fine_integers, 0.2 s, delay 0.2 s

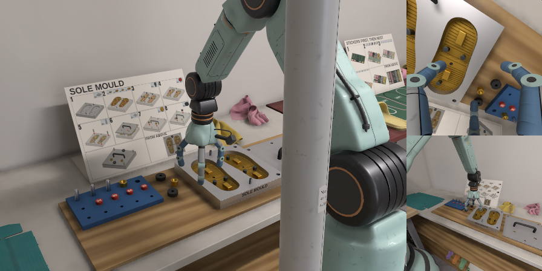R 475 -29 88, 0 0 -100, 6 100 0, 111, tips 0 -65 147, 54 31 147, -54 31 147. Base. Camera -297 527 657, 73 -53 -44, -58 -82 3
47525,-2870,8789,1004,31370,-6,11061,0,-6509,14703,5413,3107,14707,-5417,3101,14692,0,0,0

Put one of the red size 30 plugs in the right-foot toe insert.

49818,1353,8134,1894,31273,29,8232,0,-5383,14694,3907,2320,14704,-3840,2211,14683,-7,-21,0
